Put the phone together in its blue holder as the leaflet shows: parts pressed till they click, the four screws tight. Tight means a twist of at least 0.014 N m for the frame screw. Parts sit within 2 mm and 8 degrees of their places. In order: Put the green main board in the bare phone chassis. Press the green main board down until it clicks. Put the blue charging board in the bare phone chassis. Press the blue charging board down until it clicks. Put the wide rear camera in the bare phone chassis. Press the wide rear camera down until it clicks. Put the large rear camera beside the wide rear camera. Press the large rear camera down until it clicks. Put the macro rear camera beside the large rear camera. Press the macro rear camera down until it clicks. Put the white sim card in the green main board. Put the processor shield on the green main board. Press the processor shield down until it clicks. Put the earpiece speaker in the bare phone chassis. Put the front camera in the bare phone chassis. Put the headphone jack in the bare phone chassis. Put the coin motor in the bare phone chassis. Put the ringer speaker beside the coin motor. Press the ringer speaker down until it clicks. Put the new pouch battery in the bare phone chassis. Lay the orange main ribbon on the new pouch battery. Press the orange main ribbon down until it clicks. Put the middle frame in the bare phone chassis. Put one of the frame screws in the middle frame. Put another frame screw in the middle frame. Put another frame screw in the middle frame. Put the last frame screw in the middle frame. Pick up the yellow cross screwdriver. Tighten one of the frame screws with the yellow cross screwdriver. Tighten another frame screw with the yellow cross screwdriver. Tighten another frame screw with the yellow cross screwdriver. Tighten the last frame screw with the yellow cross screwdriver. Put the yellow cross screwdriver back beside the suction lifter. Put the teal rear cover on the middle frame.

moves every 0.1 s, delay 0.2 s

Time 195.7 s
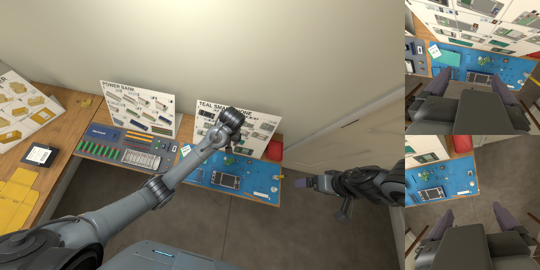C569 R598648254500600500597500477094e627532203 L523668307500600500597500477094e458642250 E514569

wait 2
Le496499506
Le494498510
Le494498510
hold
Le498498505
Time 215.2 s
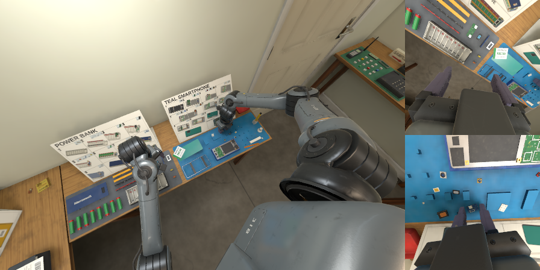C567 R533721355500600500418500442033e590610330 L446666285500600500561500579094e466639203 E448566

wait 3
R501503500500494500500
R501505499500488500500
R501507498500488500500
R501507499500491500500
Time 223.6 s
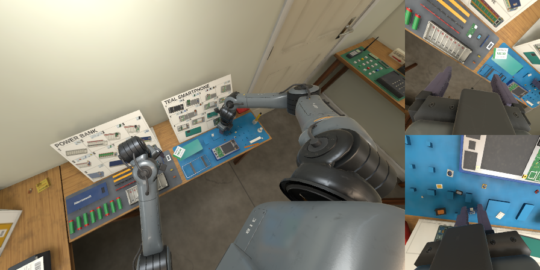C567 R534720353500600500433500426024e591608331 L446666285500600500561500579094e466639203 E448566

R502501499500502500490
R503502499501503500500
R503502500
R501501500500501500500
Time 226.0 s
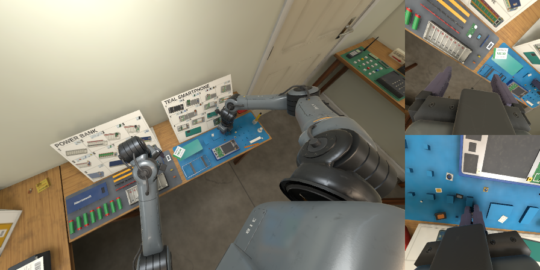C566 R535723353500600500430500428008e590609331 L446667285500600500561500579094e466639203 E448566

R509481490500485500500
R515483481500474500500
R520489475500466500500
R523494473500462500500
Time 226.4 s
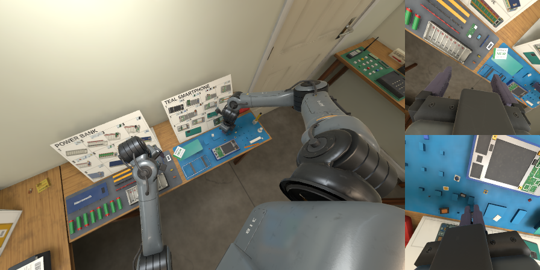C566 R538716349500600501448500415008e596602332 L446666285500600500561500579094e466639203 E448566

R523497472499461500500
R523498472499461499500
R522499472500461500500
R521500474500463500500
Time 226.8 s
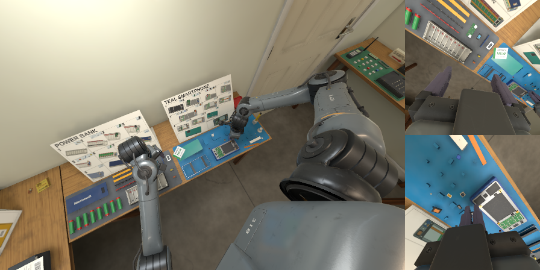C566 R549714337500600500504500400008e603593332 L446666285500600500561500579094e466639203 E448566

R517504480500473500500
R509506488499484500500
R504505495499492500500
R501502499
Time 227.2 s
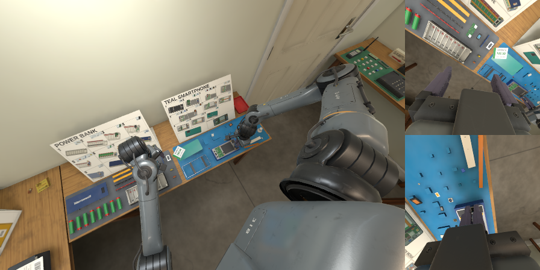C567 R556715328500600500545500410008e607589332 L446667285500600500561500579094e466639203 E448566

hold
hold
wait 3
R500504500
R499508500
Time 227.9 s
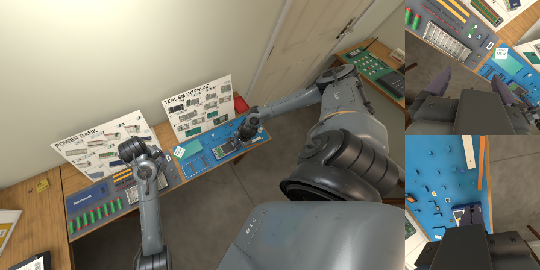C566 R556715327500600500546500411008e607589332 L446666285500600500561500579094e466639203 E448566

R499506500
R500502500501500500506
hold
hold
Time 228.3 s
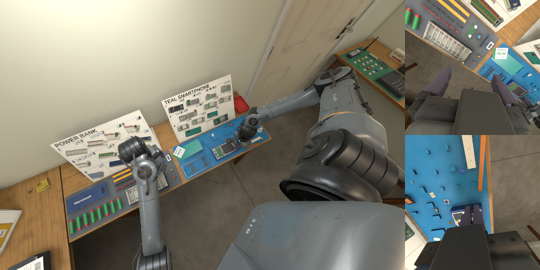C566 R556718328500600500546500411008e606591331 L446666285500600500561500579094e466639203 E448566

hold
hold
hold
hold
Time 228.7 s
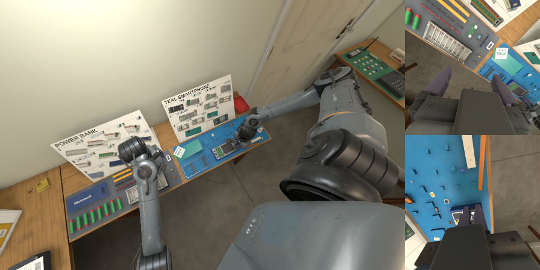C567 R556718327500600500546501411014e606591331 L446667285500600500561500579094e466639203 E448566

hold
R500496501500500499500
R500494502501500497500
R498496505504500493500
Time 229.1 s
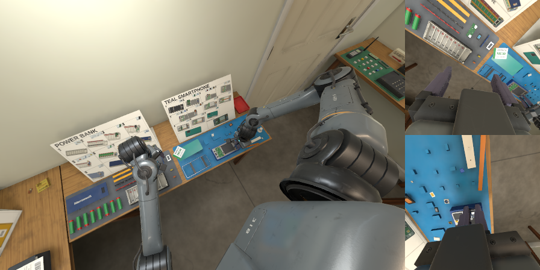C566 R556718327500600500546500411014e606591331 L446667285500600500561500579094e466639203 E448566

R497499505505500490500
R498503503504500492500
R500507502
R501508500
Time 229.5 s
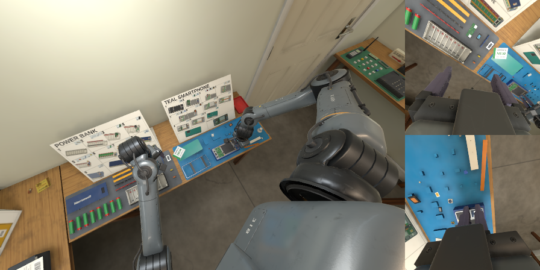C566 R555717329511599506546500411014e602596331 L445666285500600500561500579094e466639203 E448566

R501509499
R501509499
hold
hold
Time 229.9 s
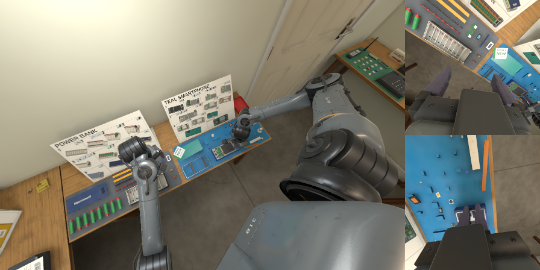C566 R555717329512599506546500411015e602597331 L446667286500600500561500579094e466639203 E448566

R501502499
R499496500
R490492506500501502500
R479491514498502505500
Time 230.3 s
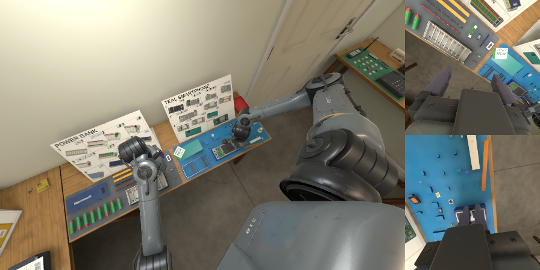C566 R555717329512599506546500411014e602597331 L446667285500600500561500579094e466639203 E448566

R469497521497503506500
R465503522496504507500
R472508516497503506500
R484509510499501504500
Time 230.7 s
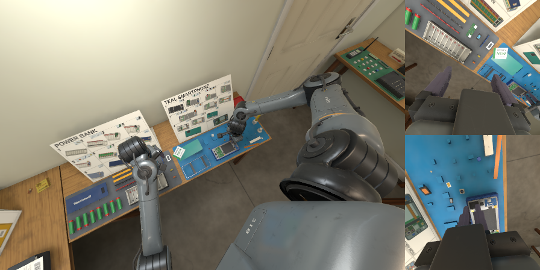C566 R543715337504600501542500409014e598599332 L446666285500600500561500579094e466639203 E448566

R493506504
hold
hold
hold
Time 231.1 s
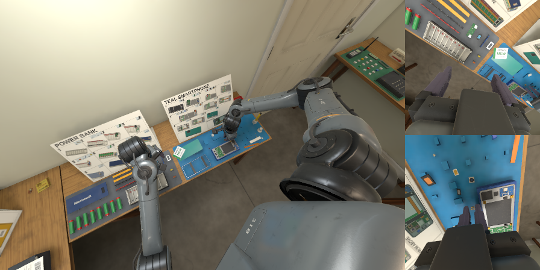C567 R538718340500600500542500409014e596602332 L446666285500600500561500579094e466639203 E448566

hold
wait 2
R500506500
R501512500
R500513500
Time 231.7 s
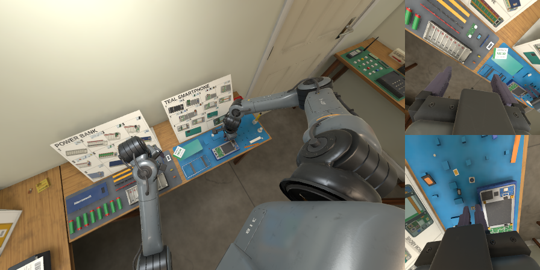C566 R538719340500600501541500409014e596602332 L446666285500600500561500579094e466639203 E448566

R500511500
R500507500
hold
hold
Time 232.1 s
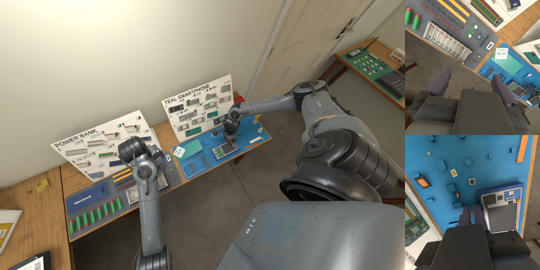C567 R539724340500600500541500409014e595605331 L446666285500600500561500579094e466639203 E448566

R500500500500499500493
hold
hold
hold
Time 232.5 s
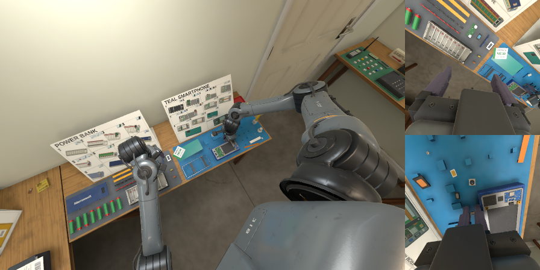C566 R539724340500600500542500409014e595605331 L446666285500600500561500579094e466639203 E448566

hold
hold
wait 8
R500492500
R500483500500501500500
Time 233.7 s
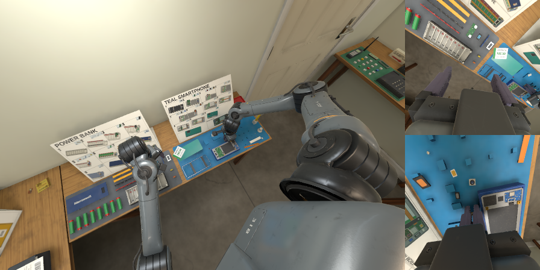C566 R539724340500600501542500409008e595605331 L446666285500600500561500579094e466639203 E448566

R499480500500506500500
R498482498500513500500
R495487494500526500500
R493493492499539500500
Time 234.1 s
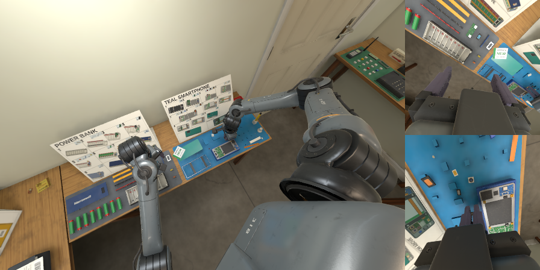C566 R538715339500600501528501404008e597601332 L446667285500600500561500579094e466639203 E448566

R492497490499545500500
R492499491500547500500
R492500491500548500500
R492500490500548500500
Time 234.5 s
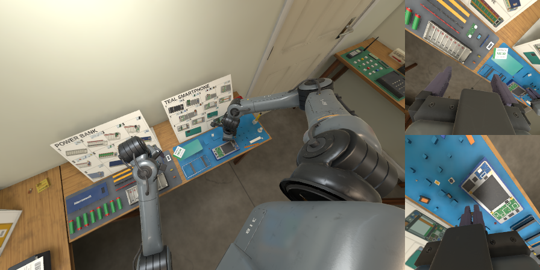C566 R535714336500600500469500405008e597603331 L446666285500600500561500579094e466639203 E448566

R492500490500548500500
R492500490500548500500
R492500491500548500500
R491500491500548500500
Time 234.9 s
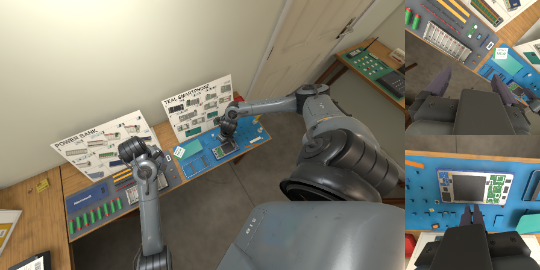C566 R531713331500600500409500458008e596607329 L446666285500600500561500579094e466639203 E448566

R491499491500548500500
R492500490500548500500
R492500491500548500500
R492500490500548500500
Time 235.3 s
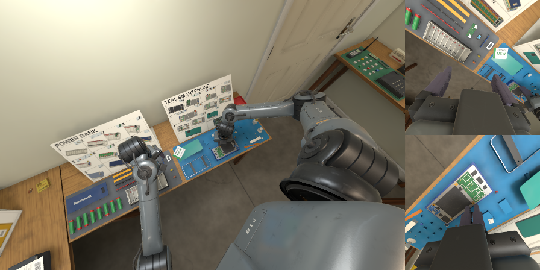C566 R527713327500600500402500521008e595613326 L446666285500600500561500579094e466639203 E448566

R492500491500547499500
R492501492500544500500
R494504494500532500500
R498507496500519500500
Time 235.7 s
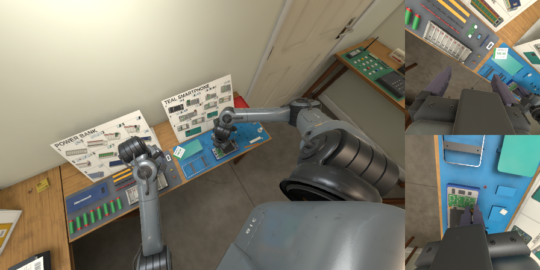C566 R524714323500600500439500579008e594619321 L446666285500600500561500579094e466639203 E448566

R499505498500509500500
R500502499
hold
hold
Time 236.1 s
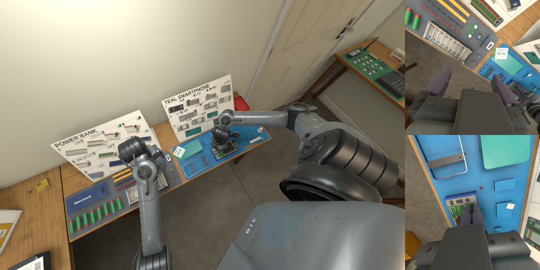C567 R523715322500600500454500589008e593621320 L446666285500600500561500579094e466639203 E448566

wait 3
R500504500
R499508500
R499506500
R500502501500500500506
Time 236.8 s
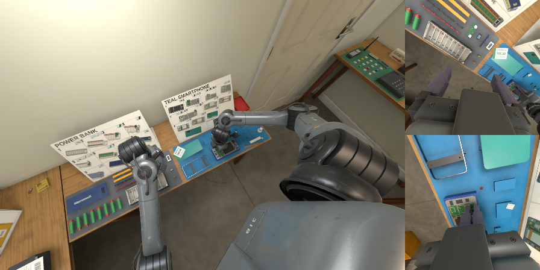C566 R523717322500600500454500589008e593622319 L446667285500600500561500579094e466639203 E448566

hold
hold
hold
hold
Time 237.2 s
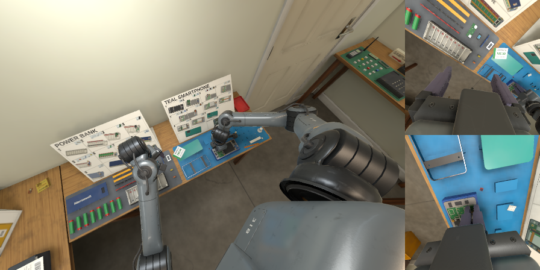C566 R523718322500600500454500589014e593622319 L446667285500600500561500579094e466639203 E448566

hold
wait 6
R500496500
R500493502
R501495508
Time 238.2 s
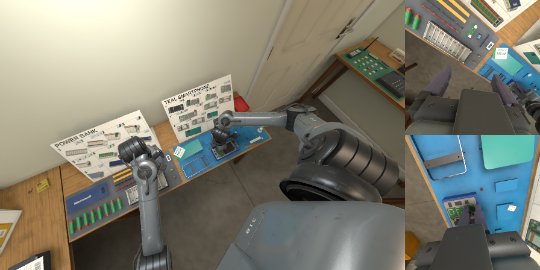C566 R523717322500600500454500589014e593621319 L446667285500600500561500579094e466639203 E448566

R502499511
R501504508
R500507502
R500507499
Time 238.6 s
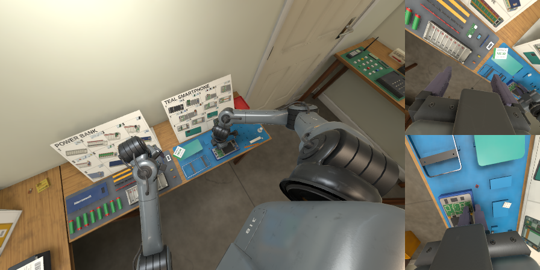C566 R524717326500600500454500589014e593620320 L446666285500600500561500579094e466639203 E448566

R500509498
R500509499
hold
hold
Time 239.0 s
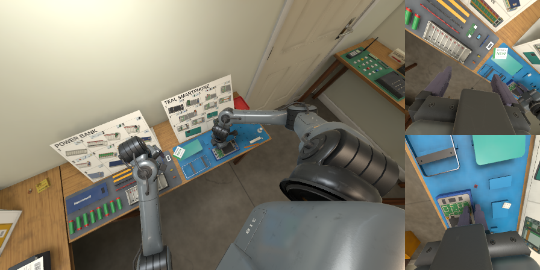C566 R524717326500600499454501589015e593621320 L446667286500600500561500579094e466639203 E448566

R500501498
R502494499501503500500
R507489504501512501500
R514487510501523501503
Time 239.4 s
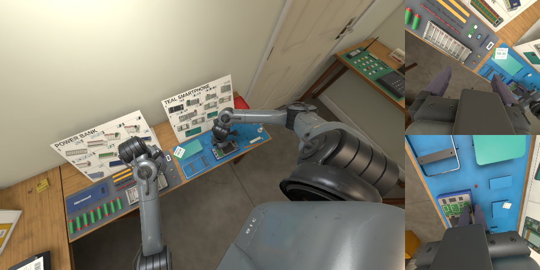C566 R524715326500600500458500591014e593620320 L446667285500600500561500579094e466639203 E448566

R521493514500533500500e517493496
R523499516500539500500
R525502517500542500500
R525502518500542500500
